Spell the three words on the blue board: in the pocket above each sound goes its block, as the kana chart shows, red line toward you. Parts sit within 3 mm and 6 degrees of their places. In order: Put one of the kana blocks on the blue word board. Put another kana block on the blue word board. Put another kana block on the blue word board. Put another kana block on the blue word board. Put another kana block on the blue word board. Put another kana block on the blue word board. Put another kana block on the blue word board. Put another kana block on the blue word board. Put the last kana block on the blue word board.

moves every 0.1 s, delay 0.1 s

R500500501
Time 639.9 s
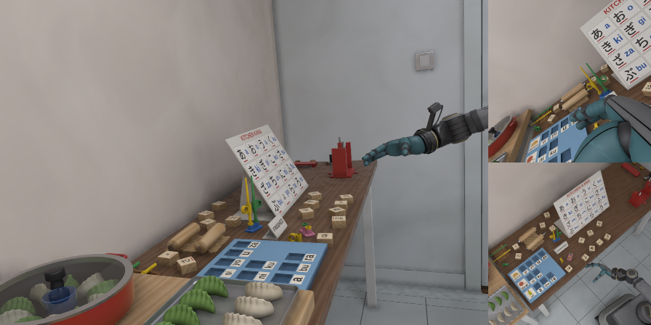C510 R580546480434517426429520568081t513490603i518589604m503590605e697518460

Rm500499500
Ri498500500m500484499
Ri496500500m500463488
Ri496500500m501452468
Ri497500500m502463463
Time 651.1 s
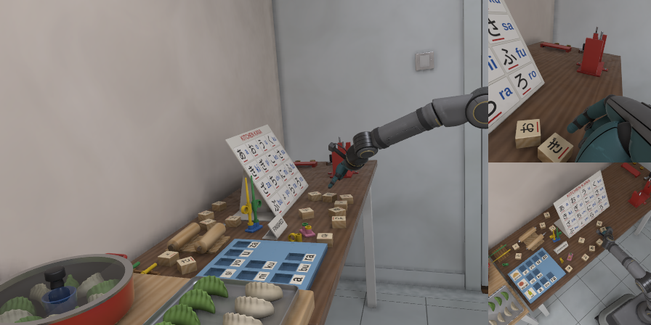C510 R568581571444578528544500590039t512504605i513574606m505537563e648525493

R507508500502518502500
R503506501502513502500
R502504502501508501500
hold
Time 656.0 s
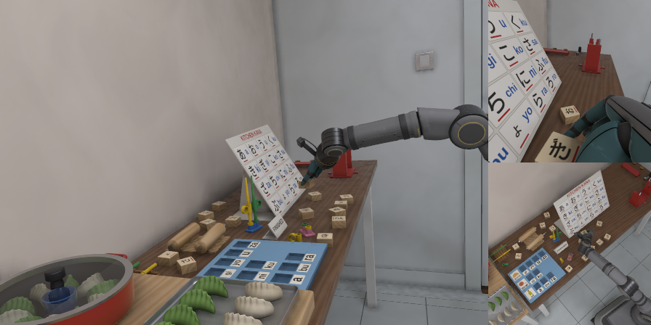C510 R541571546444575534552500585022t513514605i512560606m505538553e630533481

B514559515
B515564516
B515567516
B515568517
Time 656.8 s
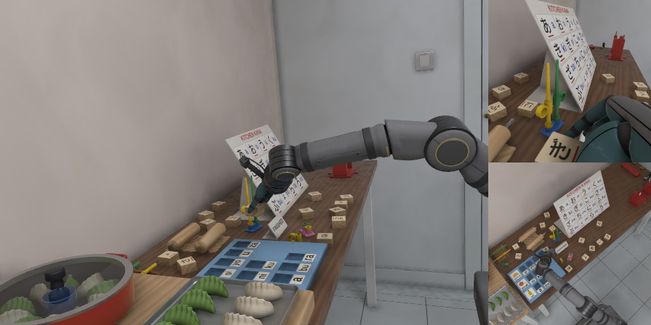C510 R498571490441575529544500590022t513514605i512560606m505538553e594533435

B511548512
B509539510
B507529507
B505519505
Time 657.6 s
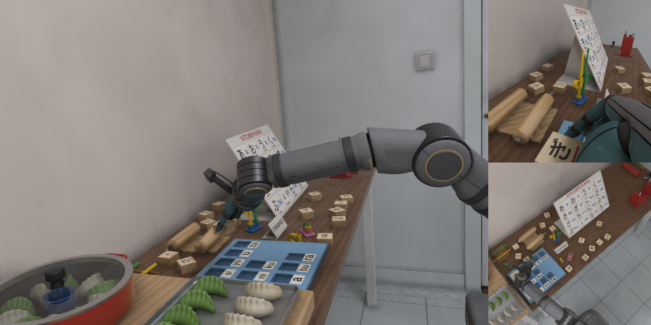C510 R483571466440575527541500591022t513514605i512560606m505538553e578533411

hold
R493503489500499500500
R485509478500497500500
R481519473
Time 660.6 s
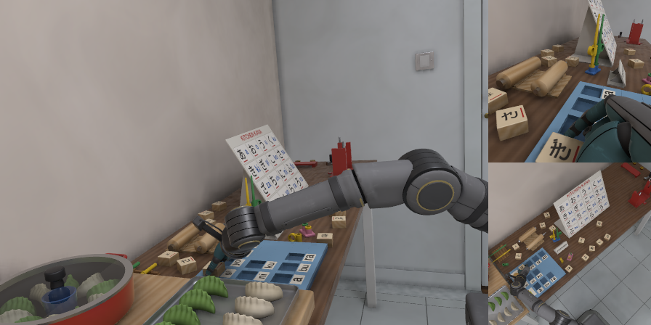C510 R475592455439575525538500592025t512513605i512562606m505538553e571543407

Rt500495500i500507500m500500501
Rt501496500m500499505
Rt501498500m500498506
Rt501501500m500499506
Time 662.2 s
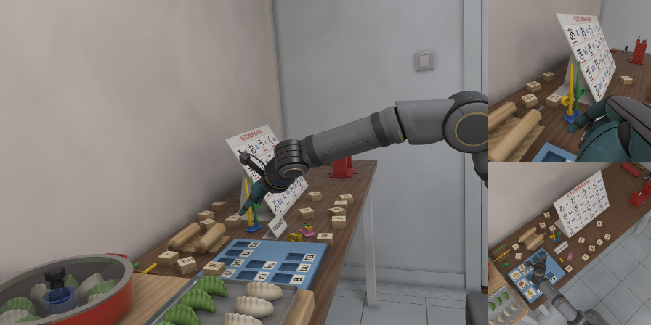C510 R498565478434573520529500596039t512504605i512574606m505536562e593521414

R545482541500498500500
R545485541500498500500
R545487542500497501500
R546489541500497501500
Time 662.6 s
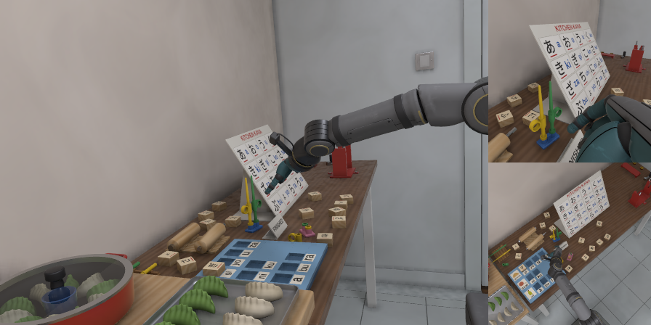C510 R514559494433572518526500597039t512504605i512574606m505536562e605516418

R546491541500497501500
R546494540
R544497539500498500500
R541498536500497500500
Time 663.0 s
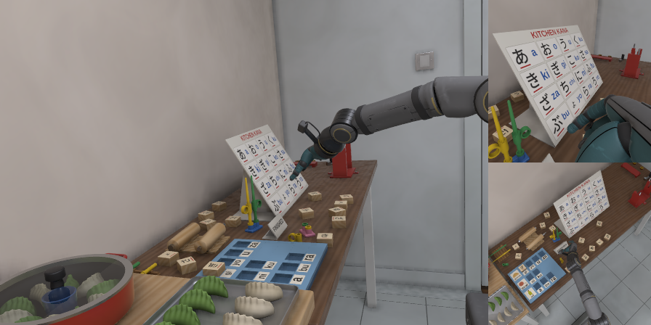C510 R531556509432572516523500597039t512504605i512574606m505536562e613514421

R538500533
R535501530500498501500
R532503528501498501500
R531504528501498501500
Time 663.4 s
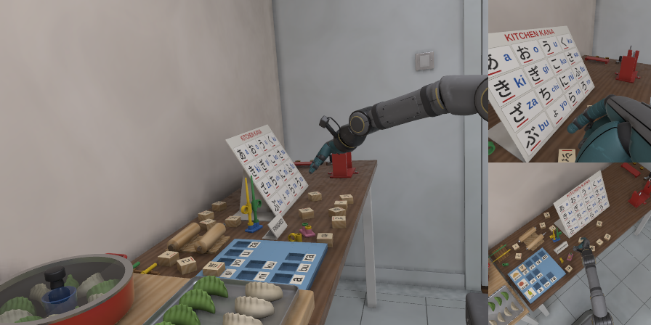C510 R545555522431571514520500598039t512504605i512574606m505536562e616514423

R531506527500498500500
R533507528500498500500
R535509530500497501500
R538512533500497501500
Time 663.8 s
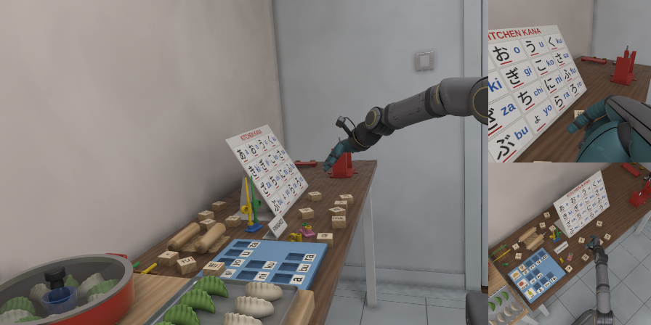C510 R557558532431571513518500598039t512504605i512574606m505536562e616514428

R541515536501497501500
R543519537501497501500
R544522538501497501500
R542526538500496501500
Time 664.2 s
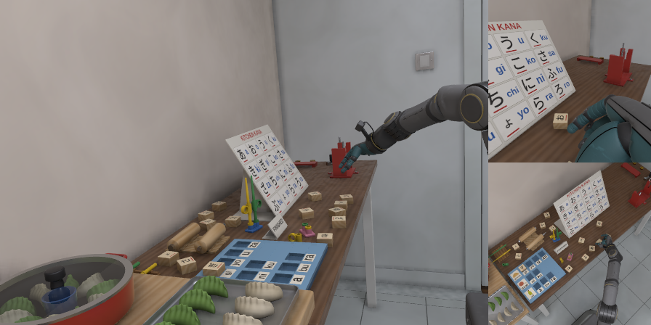C510 R572564546429570510514500599039t512504605i512574606m505536562e617517437

R540529537500496501500
R535533536501496501500
R528535534501496501500
R516534528501496501500
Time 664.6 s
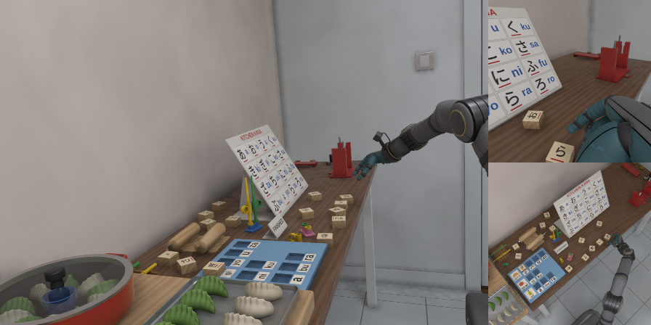C510 R586575560428569506509500600039t512504605i512574606m505536562e619525452

R505528521500497501500
R499517512500498501500
R498507505
hold
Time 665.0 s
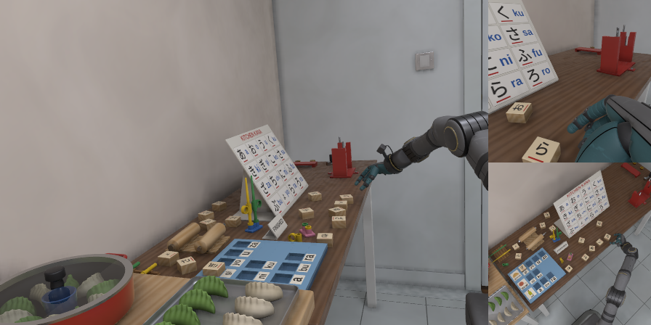C510 R589584567427568503504500600039t512504605i512574606m505536562e621535463

hold
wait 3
R498499499
hold
hold
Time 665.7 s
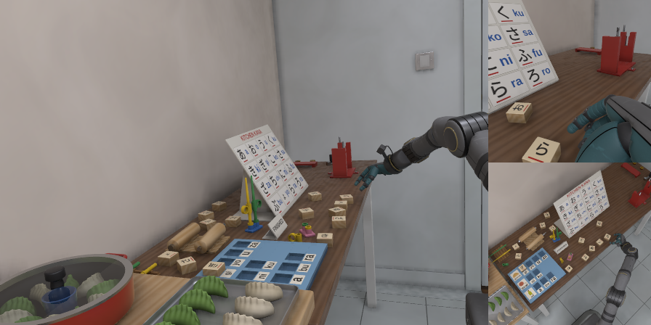C510 R589584567427568503505500600039t512504605i512574606m505536562e621535463

hold
R491507505t500502500
R482515510
R478519512t501506500i501496500m500500499
R482517510t500503500i500498500m500501500
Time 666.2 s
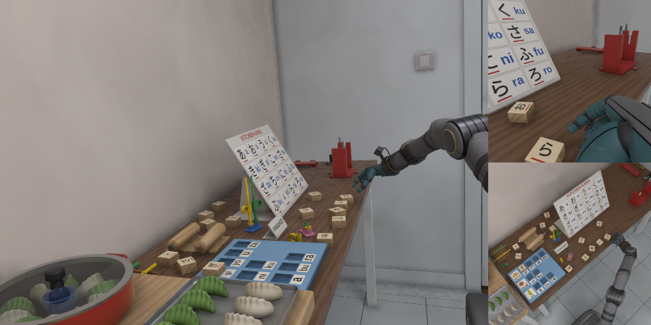C510 R586587568427568503504500600038t512505605i512574606m505536562e620537465

R487514507t500503500i500498500
R491513505t500503500i500497500m500500501
R494510504
R496508502t500503500
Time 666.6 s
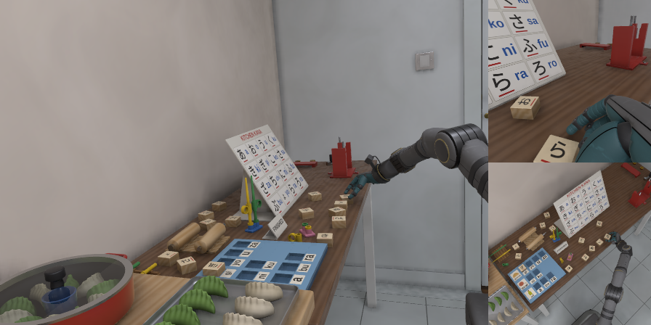C510 R580593571427568503504500600033t513509605i513572606m505537562e618542468

R497504501t500504500i500497500
Ri500496500
Rt500504500
Rt500504500i500495500
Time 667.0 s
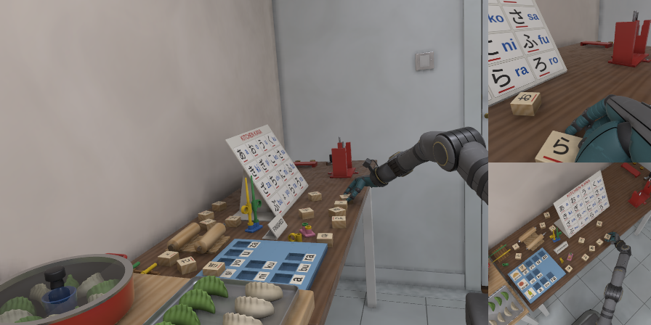C510 R579595572427568503505500600027t513512605i513568606m505537563e618544469

Rt500504500i500494500
Rt500504500i500494500
Rt500501499i500497499
R500498500t500506499i500493499m500500499
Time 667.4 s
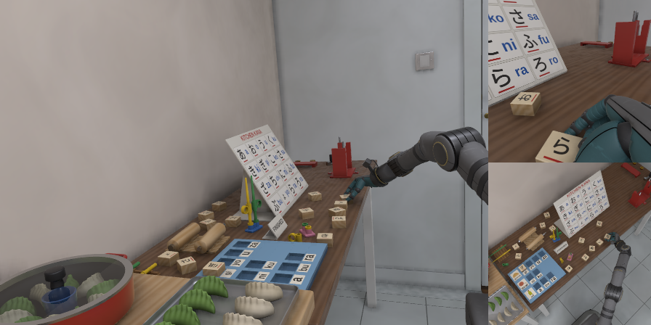C510 R579595572427568503505500600022t513515605i513563606m505537563e618544469

R500486500t500511498i501489498m500500497
R499473498t501513497i502487497
R493464490500497499500m500500497
R486463480500493499500t501514497i501487497m500500497
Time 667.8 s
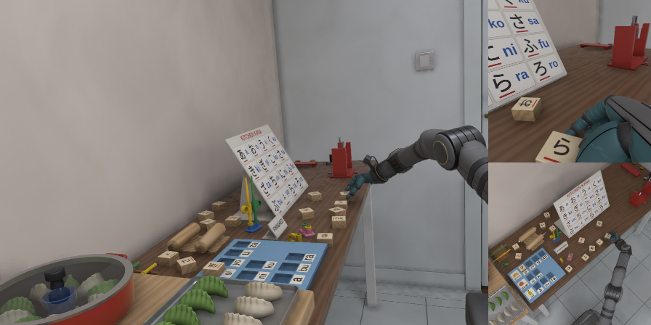C510 R579591572427568504505500600021t512516604i513562606m505537561e617542468

R479468469500487500500t501514498
R474475461500482500500m500500497
R470481455500480500500
R468485452500479500500
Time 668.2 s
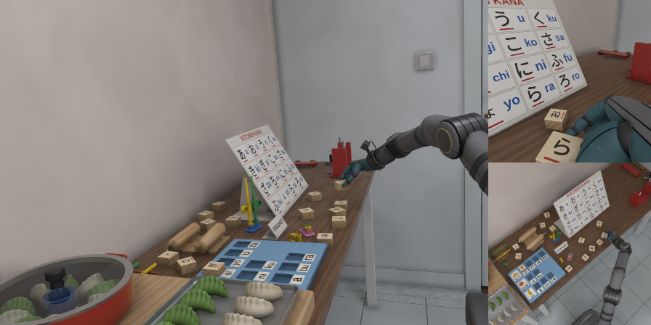C510 R573579561428569494491500600020t512516604i512561605m505537558e617534462

R467488450499480500500m500500498
R467491449499481500500
R466492448499482500500
R467494447500483500500m500500498
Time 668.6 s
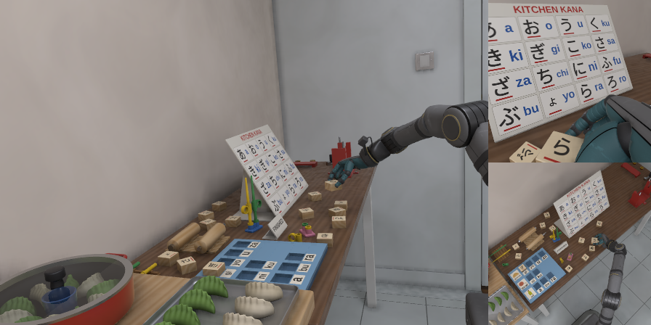C510 R561574542432569476466500594020t512516605i512561605m505537555e616527454

R467496447500483500500
R467497448500483500500
R467498448499483500500
R468500447499483500500m500501499
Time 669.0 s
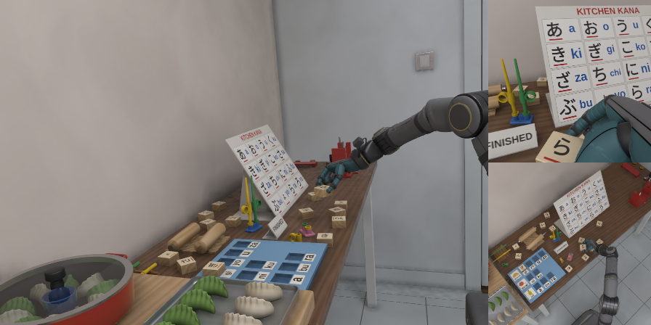C510 R550573522439569462447500585020t512516605i512561605m505537553e616522447

R468502447499483500500
R469503447500483500500
R468504447500483500500
R469506447500482500500
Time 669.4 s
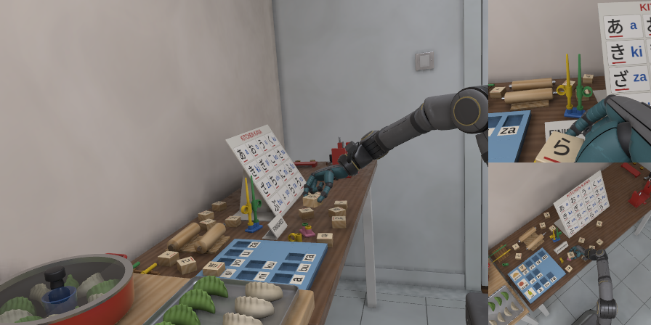C510 R538573501448569449430500571021t512516605i512561605m505538552e615519441

R469509448499481500500
R470511449499480500500
R473513452500480500500
R477515457500482500500
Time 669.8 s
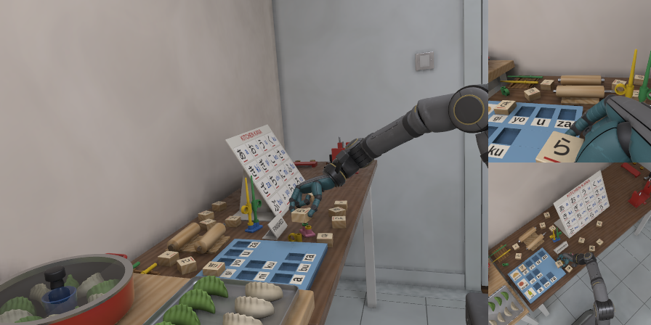C510 R528576481462569438415500552021t512516605i512561605m505538552e612519439

R482518467500488500500
R487519476
R493513487
hold
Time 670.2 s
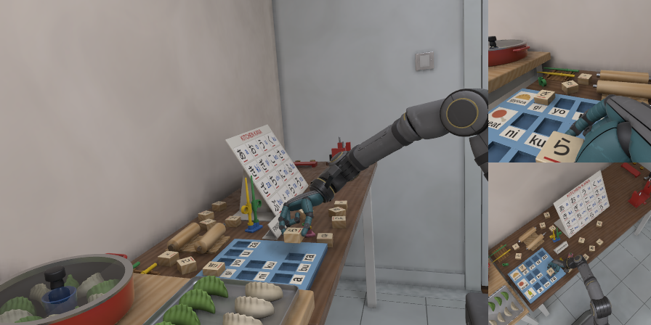C510 R521583467473569432407500537021t512516605i512561605m505538552e608520440

R500501500
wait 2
R500500500
R500501500
R501506500
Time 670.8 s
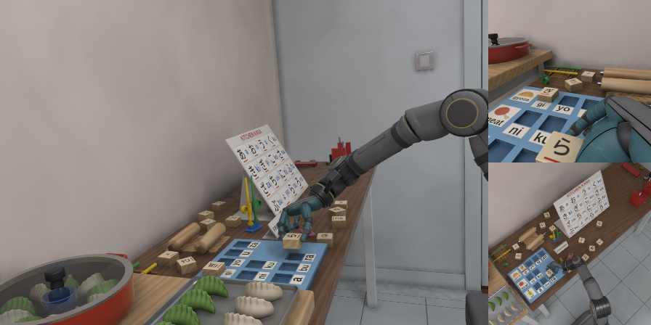C510 R520584466473569432407500537021t512516605i512561605m505538552e608520440

R501512500
R501515500
R501515500
R500511500
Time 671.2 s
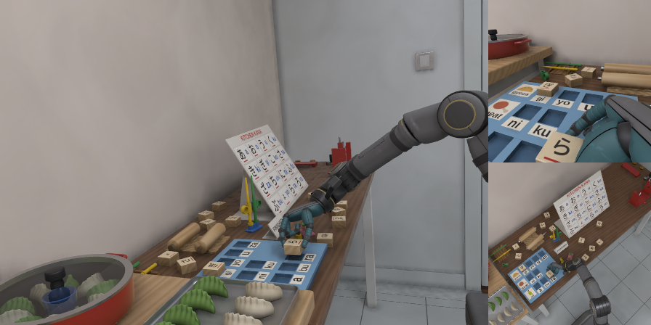C510 R521588465473569432407500537021t512516605i512561605m505538552e607521441

R500508500
R500506500
R500506500
hold
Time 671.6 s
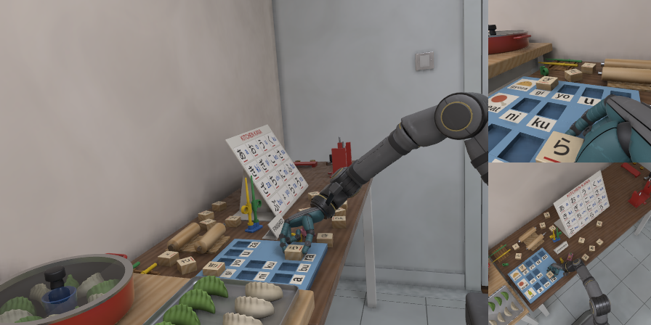C510 R521592465473569432407500537021t513516605i512561605m505538552e607522442

hold
Rt499513497
hold
hold
R500496501
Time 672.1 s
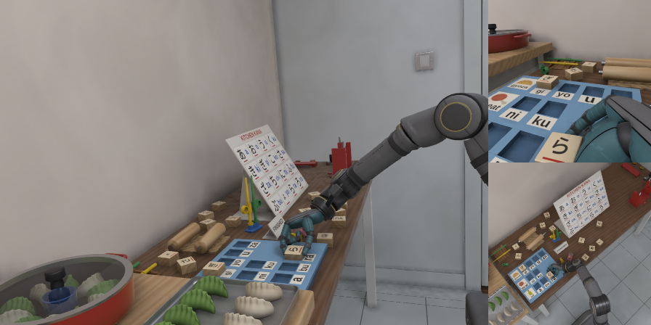C510 R521592465473569432407500537021t513516604i512561605m505538552e606522442

R500493501
R500491501
R500492500
hold
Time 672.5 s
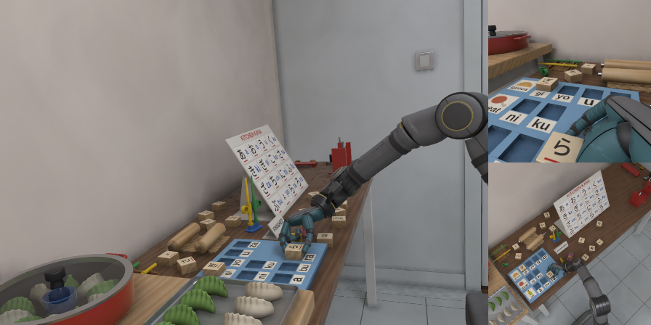C510 R521590465473569433407500537021t511516604i512561605m505538552e607522442

R500497500
hold
hold
hold
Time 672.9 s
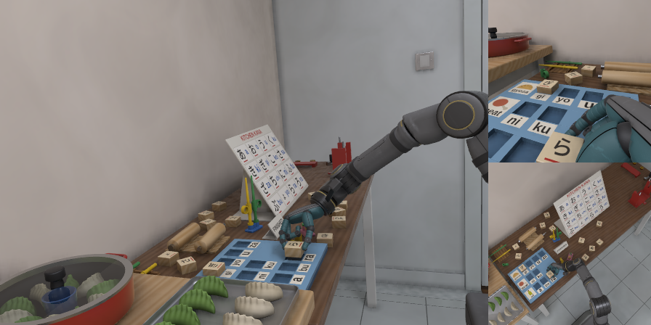C510 R521589465473569432407500537021t511516604i512561605m505538552e607521441

R499500500
R499501499
R499504499
R500508499
R500509500
R500508500t502514498
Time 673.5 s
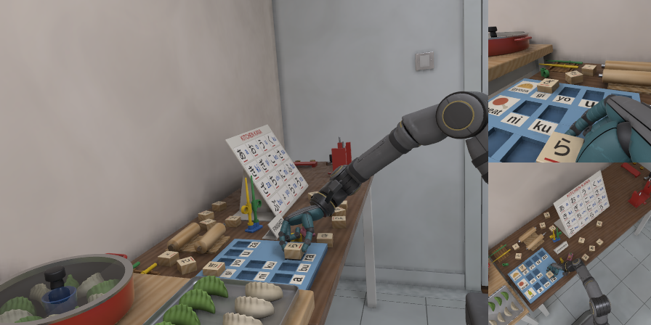C510 R521590465473569433407500537021t511516604i512561605m505538552e607522441

hold
hold
hold
R499498499
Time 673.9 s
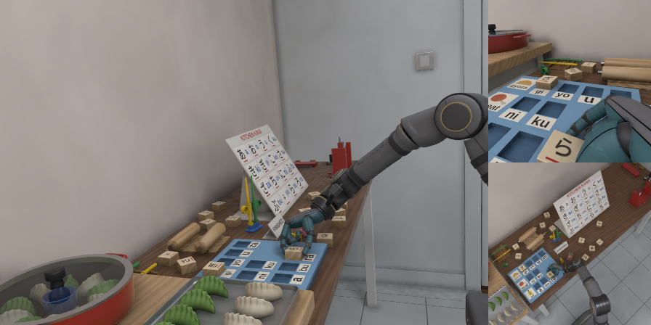C510 R521592465473569432407500537021t512516604i512561605m505538552e607522442

R499494499
R499492499
R500492499
R500495500
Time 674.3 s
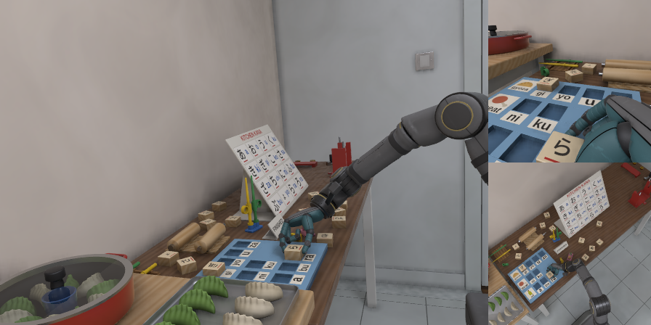C510 R521591465473569433407500537021t512516605i512561605m505538552e607522441

hold
hold
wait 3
R501500501
hold
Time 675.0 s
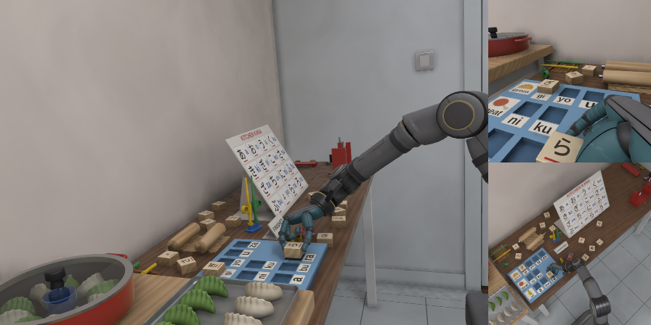C510 R521589465473569432407500537021t512516605i512561605m505538552e607521441

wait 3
R500500501
R500503501
R501506501
R500507500
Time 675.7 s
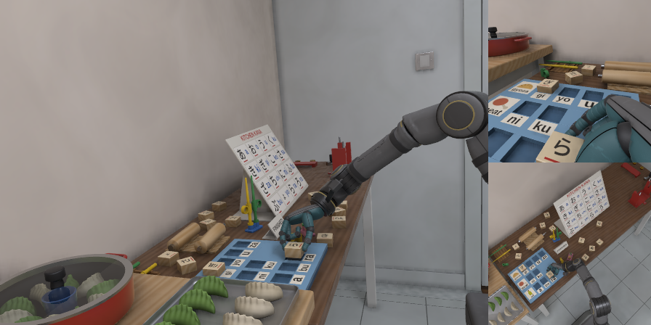C510 R521590465473569433407500537021t512516605i512561605m505538552e607522441

R500506500
R500504500
hold
hold
